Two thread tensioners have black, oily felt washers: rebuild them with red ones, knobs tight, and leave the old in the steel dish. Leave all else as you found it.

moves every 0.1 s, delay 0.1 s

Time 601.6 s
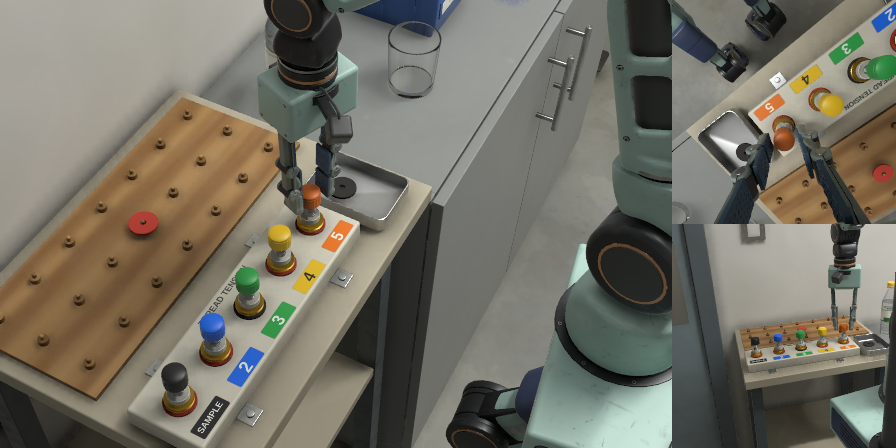C550 R497720447500600500424500435034e563601416

R500500500501501500484
hold
R500500500500500500500
hold
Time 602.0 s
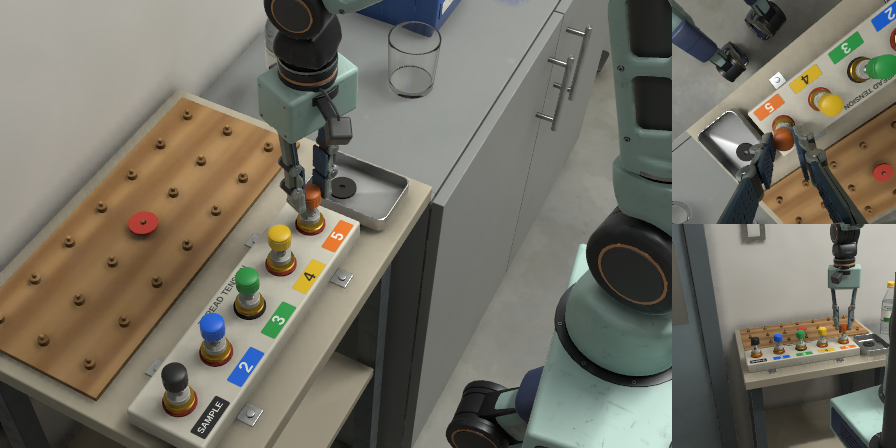C550 R497720447500600500423500436025e563601416

hold
hold
R500500500500503500500
R500500500500522500500
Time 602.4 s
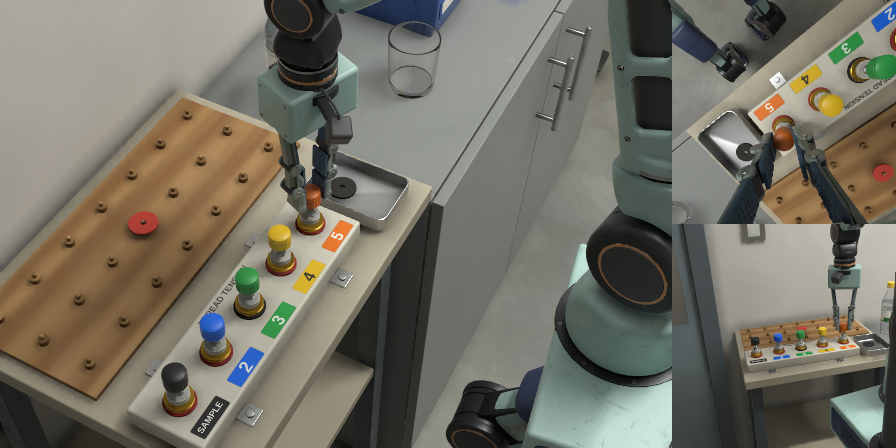C550 R497720447500600500423500436024e563601416

R500500500500542501500
R500500500500551501500
R500500500499552501500
R500500500499552501500
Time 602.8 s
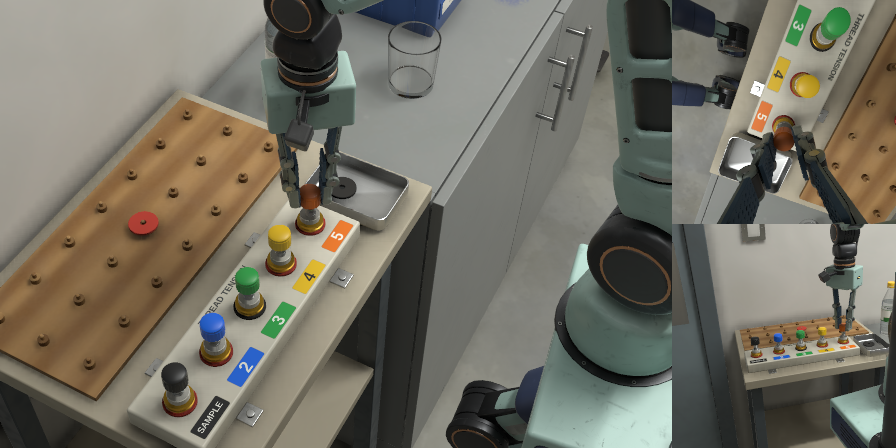C550 R497720447500600500400500491024e563601415

R500500500500552501500
R500500500500552501500
R500500500500553501500
R500500500500552501500
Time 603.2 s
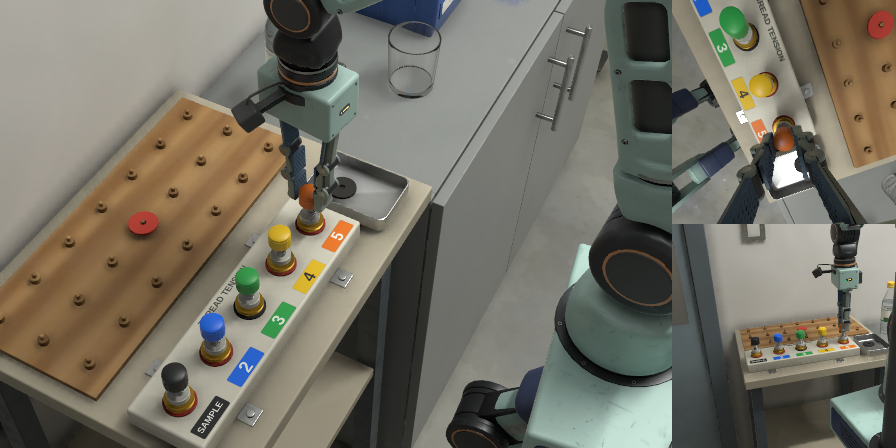C550 R497720447500600500423500564024e562601414

R499500500500553501500
R499500500500552501500
R499500500500553501500
R499500500500553501500
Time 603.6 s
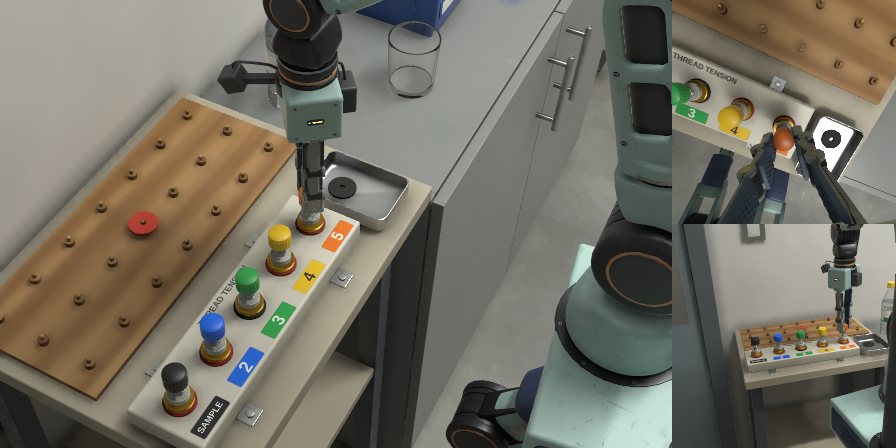C550 R497720447501600500491500600024e562601413

R499500500500552501500
R499500500500552501500
R499500500500553501500
R499500500500553501500
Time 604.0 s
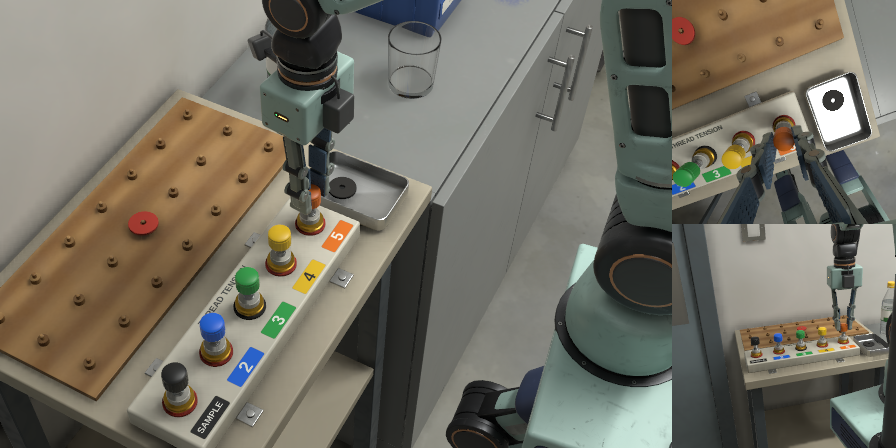C550 R497720447501600500564500577024e561601412

R500500501500552501500
R500500501500552501500
R500500501501552501500
R500501501501553501500
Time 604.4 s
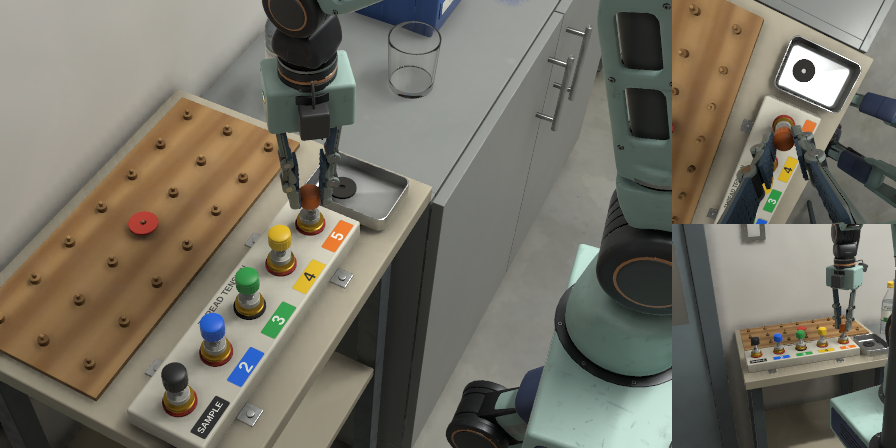C550 R497720447501600499600499510024e560601411

R500501501500553501500
R500501501500553501500
R500501501500553501500
R500501500500552501500
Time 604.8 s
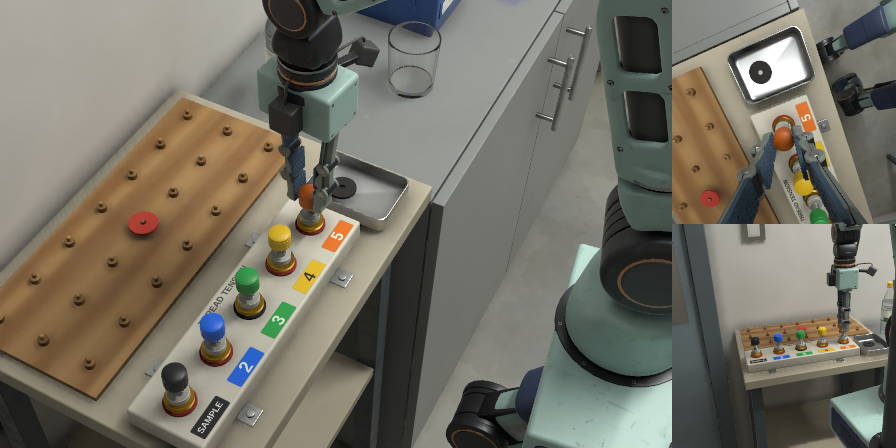C550 R497720447500600499577499436024e560601410

R500501500500552500500
R500501500500552500500
R500501500500549500500
R500501500500531500500
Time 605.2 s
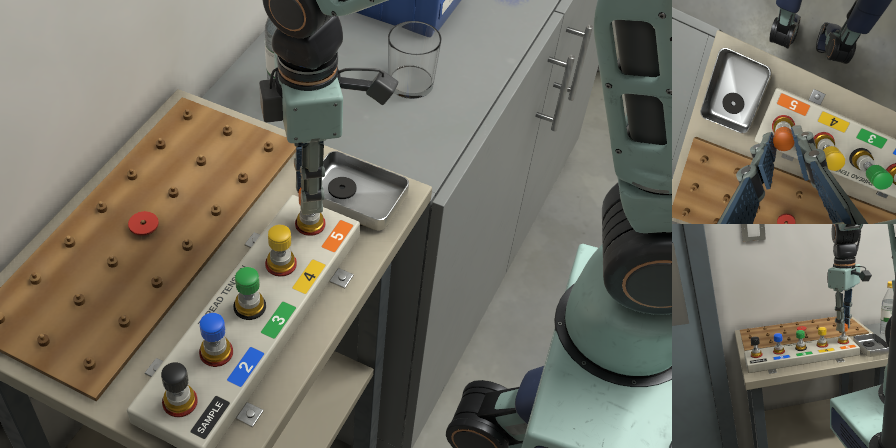C550 R497720447500600500510500401024e559601409

R500501500500512500500
hold
hold
R500501500500499500510
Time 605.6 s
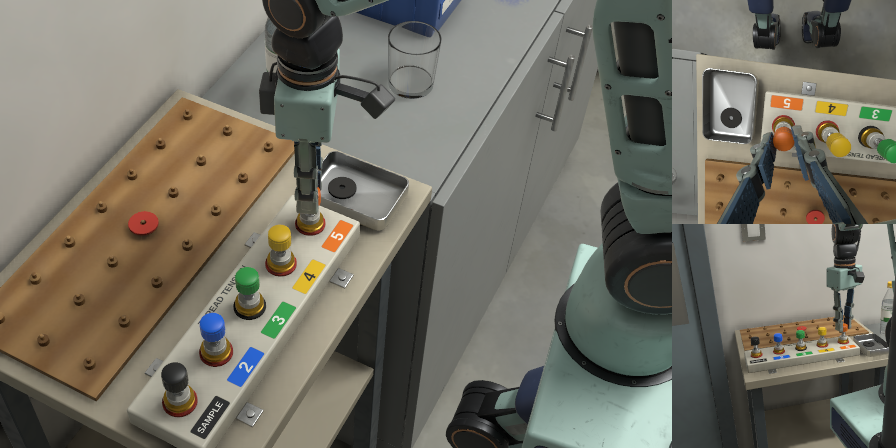C550 R497720447500600500491500400024e559601408

hold
hold
hold
R501499500500496500500
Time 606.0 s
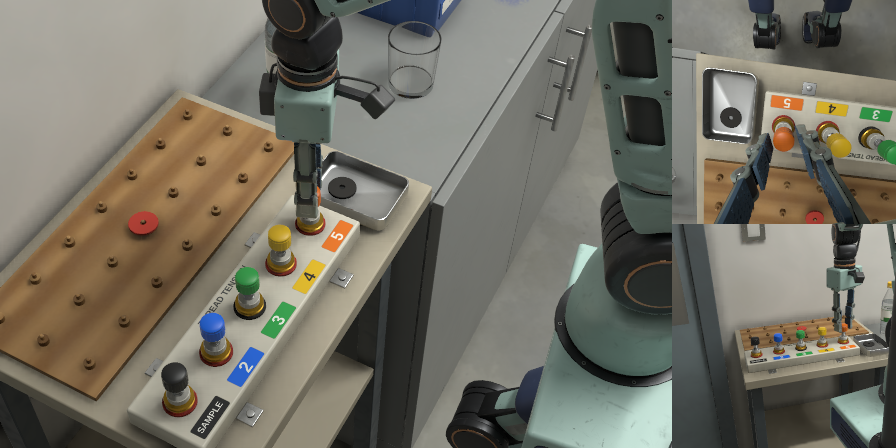C550 R497720447500600500491500400034e558601408

R501499500500477500500
R500500500501456500500
R500500500501446500500
R500500500500445500500
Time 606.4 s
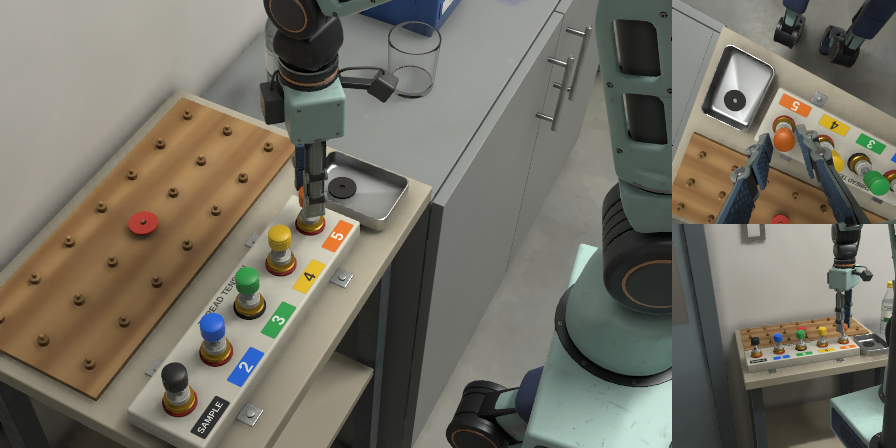C550 R497720447500600500535500406034e559601409

R500500500500444500500
R500500500500444500500
R500500500500443499500
R500500500500444499500
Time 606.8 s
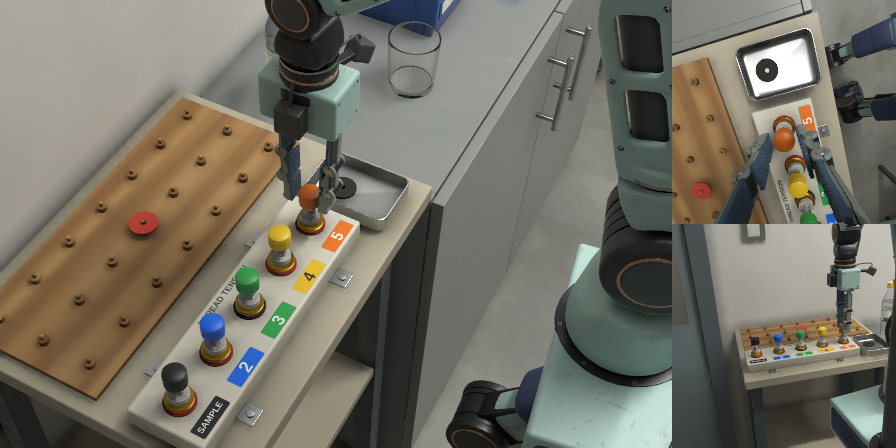C550 R497720447500600500593500463034e560601410

R500500500500445500500
R500499500500445500500
R500500500501444500500
R500500500501444500500
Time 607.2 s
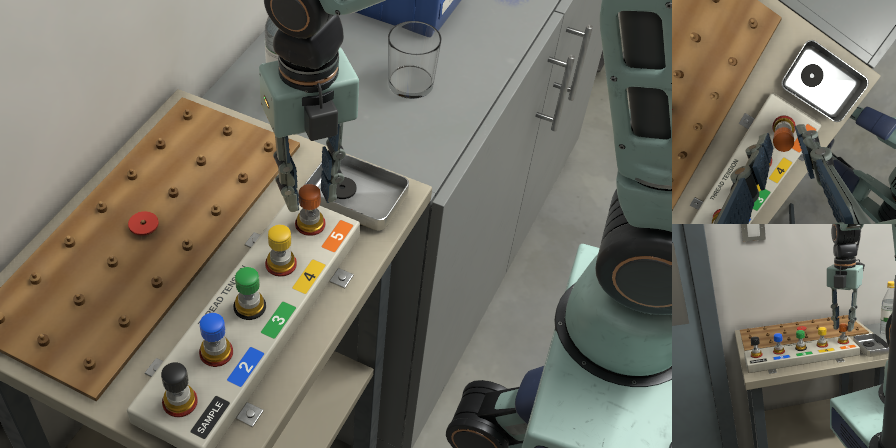C550 R497720447500600500590500544034e561601412

R501500499500444499500
R501500500500444499500
R500500500500444500500
R500500500500444500500
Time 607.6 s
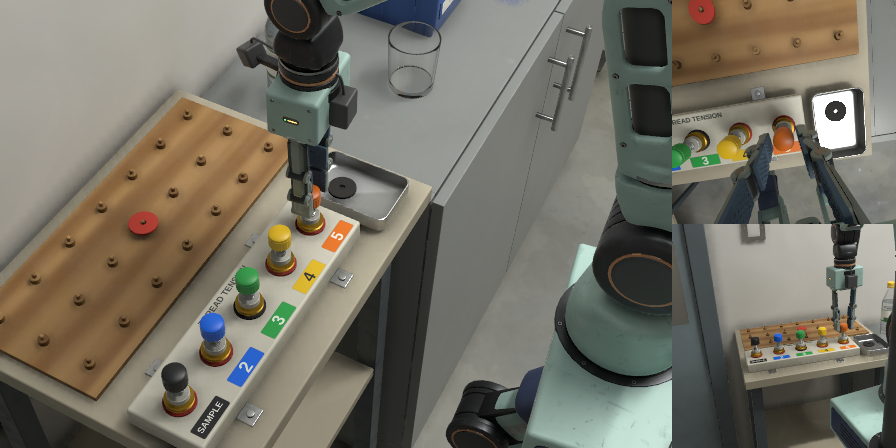C550 R497720447500600500527500596034e561601413

R500500500500444500500
R500500500500444499500
R500500500501444499500
R500500500501445500500
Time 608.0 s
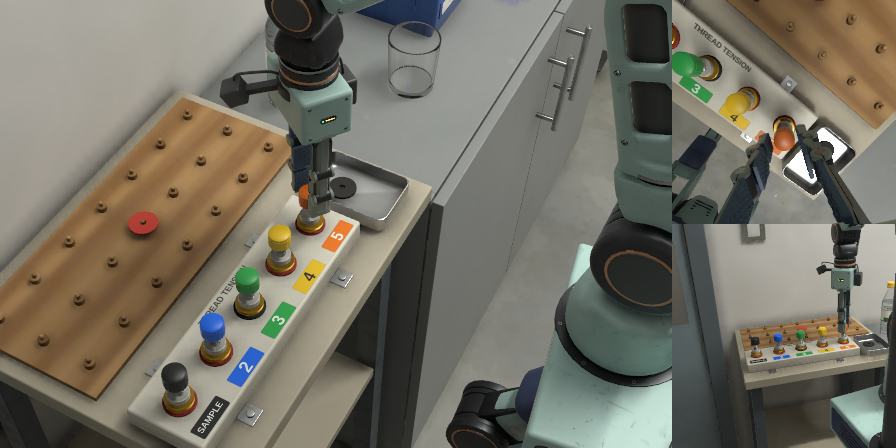C550 R497720447500600500446500584034e562601414

R500500500500445500500
R500500500500444500500
R500500500500444500500
R501499500500445500500
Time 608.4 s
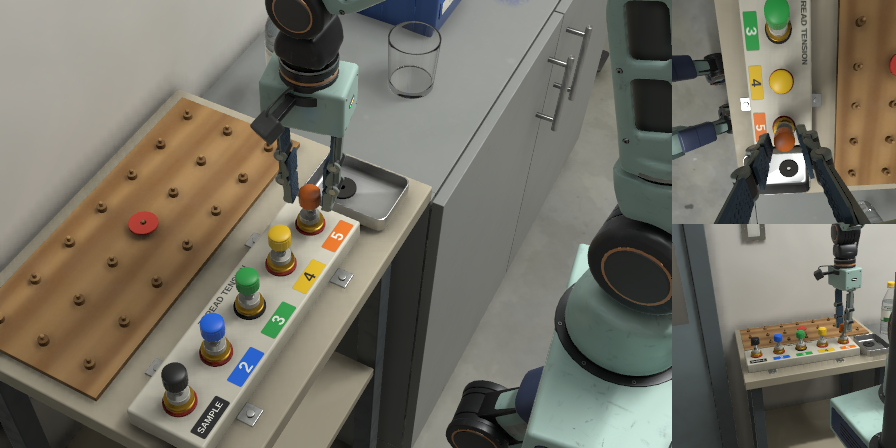C550 R497720447500600500402500517034e563601415

R500500500500444499500
R500500500501447500500
R500500500501464500500
R501499500500483500500
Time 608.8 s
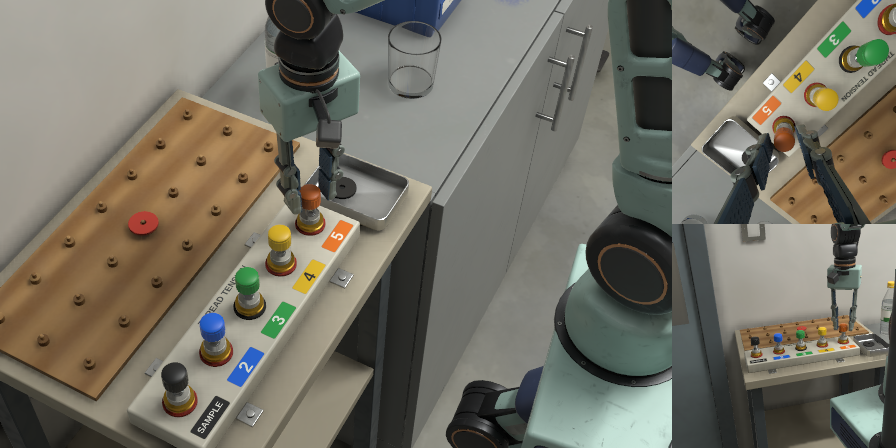C550 R497720447500600500418500442034e564601416

hold
hold
hold
R500500500500500500484
hold
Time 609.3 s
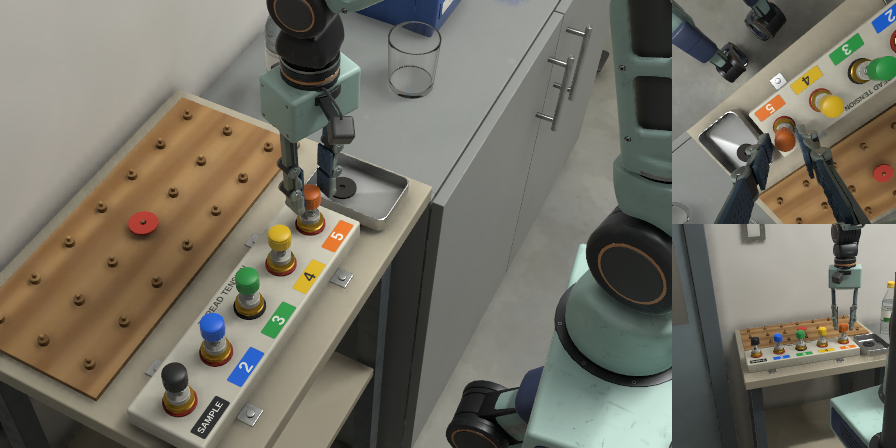C550 R498720447500600500423500436034e564601416

hold
hold
hold
hold
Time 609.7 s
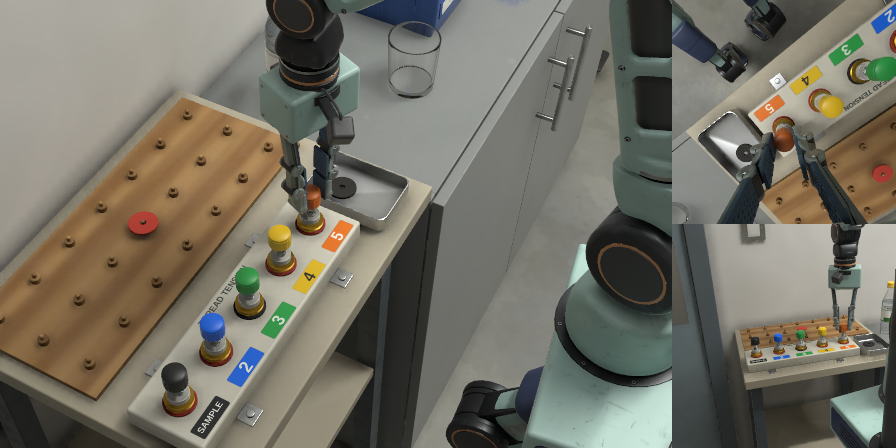C550 R497720447500600500424500436024e564601416

R500500501500512500500
R500500501500533500500
R500500501500548500500
R501500501500552500500
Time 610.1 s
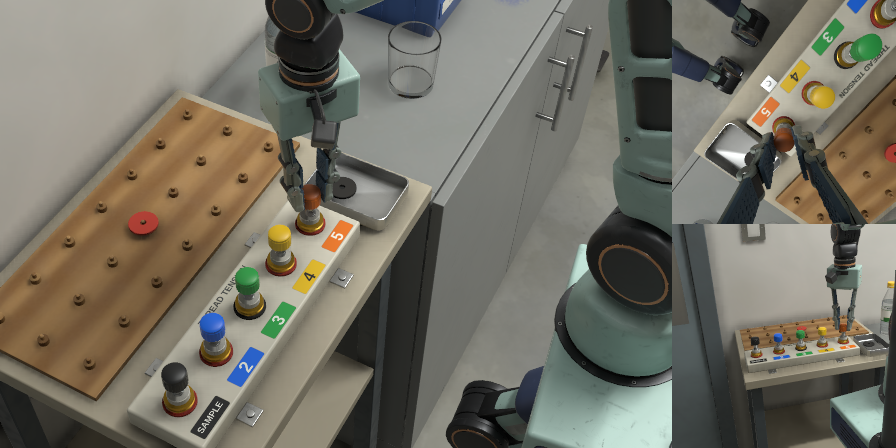C550 R497720447500600500407500462024e564601416

R501500501500553500500
R501501501500553500500
R501501501500553501500
R501501501500553501500
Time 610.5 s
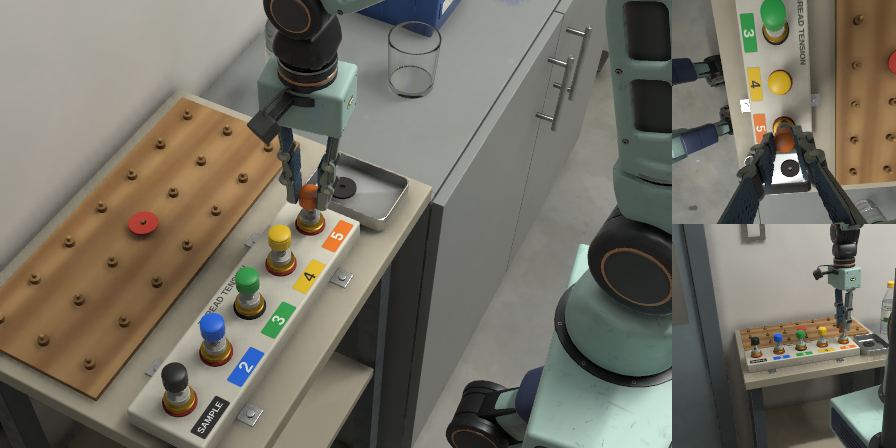C550 R497720447500600500408500539024e563601415

R502501501500553501500
R502501501500553500500
R502501500500553500500
R502501500500552500500
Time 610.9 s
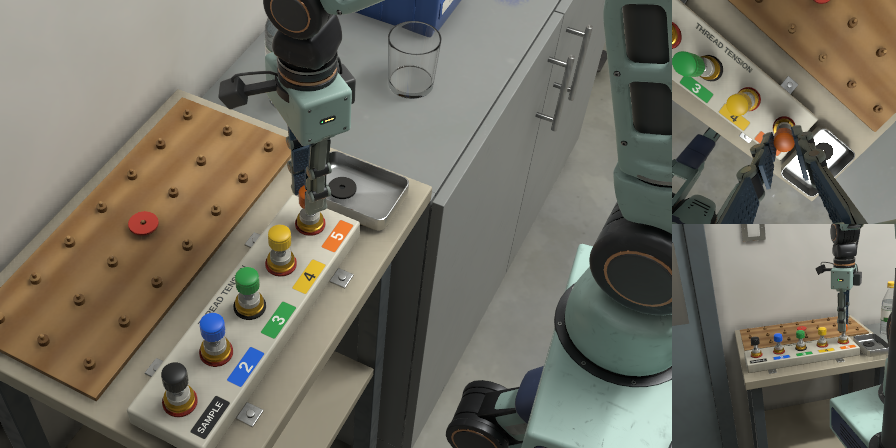C550 R497720447500600500462500593024e562601414

R502501500500553500500
R502501500500553500500
R502501500499553501500
R502501500499553501500
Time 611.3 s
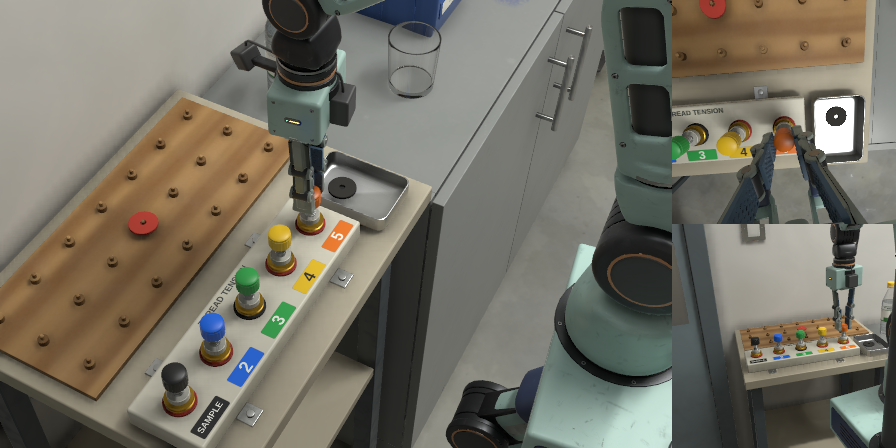C550 R497720447500600500539500592024e561601413

R502501499500552500500
R502501499499553500500
R502501499499554500500
R501501499499552500500
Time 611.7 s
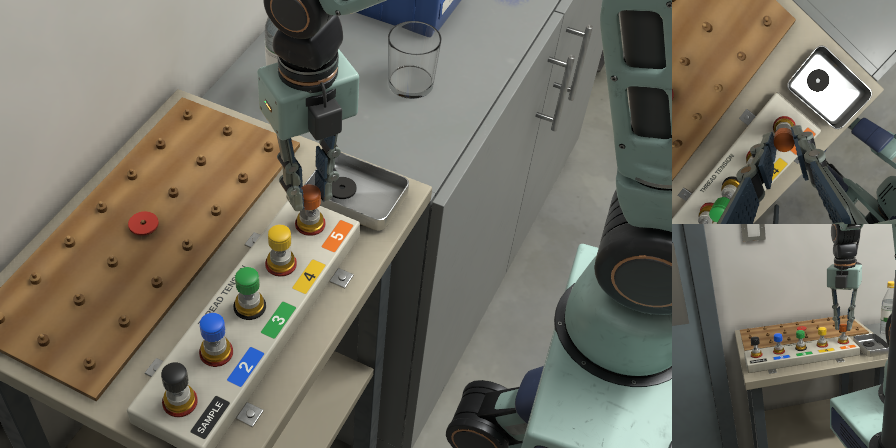C550 R497720448500600500593500537024e561601412

R501501499499552500500
R501501499499553501500
R501501499499552501500
R501501499500552501500
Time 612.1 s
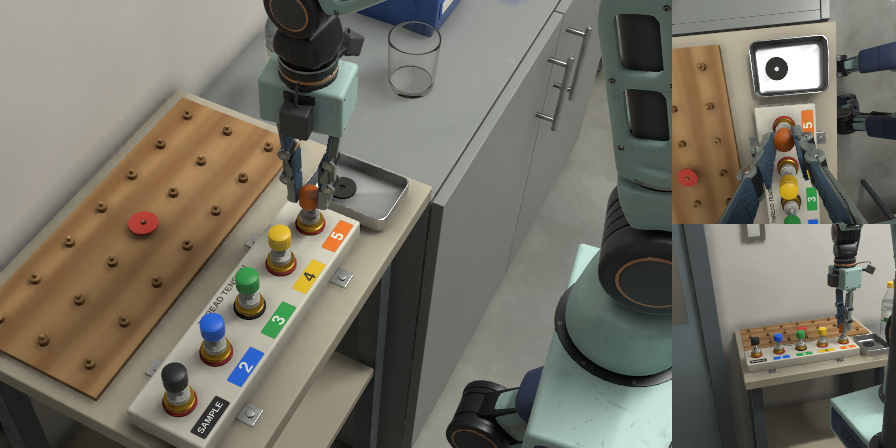C550 R497720448500600500592500461024e560601411

R501501499500553500500
R500501499500553501500
R500501499500553501500
R500501499500552501500
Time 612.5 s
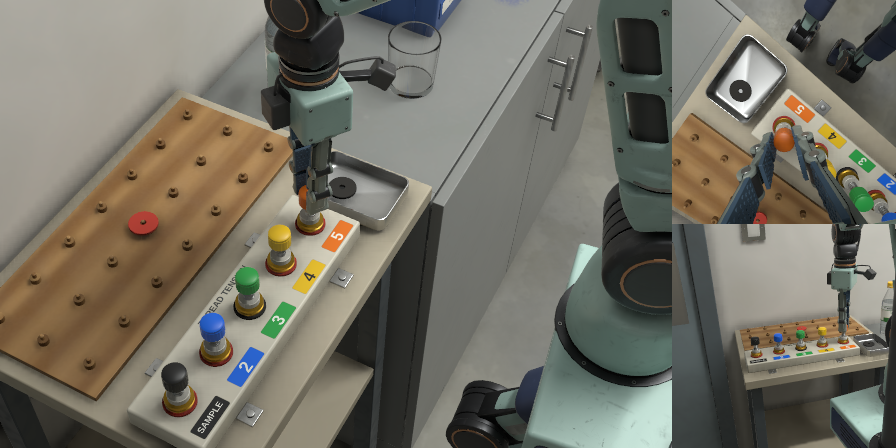C550 R497720447500600500537500407024e560601409

R500501499500541500500
R500501500500519500500
hold
hold
